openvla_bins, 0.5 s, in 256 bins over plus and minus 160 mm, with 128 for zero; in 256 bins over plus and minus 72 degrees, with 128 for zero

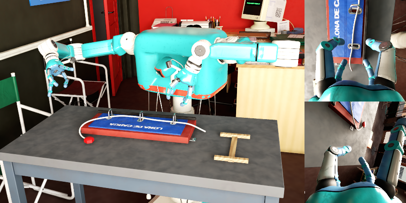R -400 -74 1469, 39 82 -42, -63 -10 -77, 30, tips 0 -22 123, 95 0 110, 0 22 123, -91 0 113. L 99 -15 1326, -40 83 40, -44 -55 71, 68, tips 0 41 123, 41 0 123, 0 -40 123, -40 0 123. Base. Camera 578, -4 -94 -34

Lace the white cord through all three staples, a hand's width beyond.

128 128 128 128 128 128 61 128 128 128 128 128 128 128 128 128 128 128 128 148 115 120 134 117 141 141 128 128 128 128 128 128 128 128 128 128 128 128 128 128 128
